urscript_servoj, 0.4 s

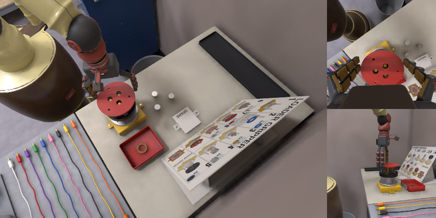R joints -4 0 34 103 0 42 -119, 504 36 153, 1 0 -100, 84 55 1, 131. Torso joints 255. Base. Camera 851 -189 784, -23 35 -91, 89 45 -5
servoj([-0.0735, 0.0005, 0.6012, 1.8031, 0.0059, 0.7257, -2.0834])
rq_move(2)
set_torso([0.255])
set_base([0.000, 0.000, 0.0000])

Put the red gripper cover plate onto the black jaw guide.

servoj([-0.0752, 0.0203, 0.6220, 1.8028, -0.0002, 0.6827, -2.0777])
rq_move(19)
set_base([0.000, 0.000, -0.0001])
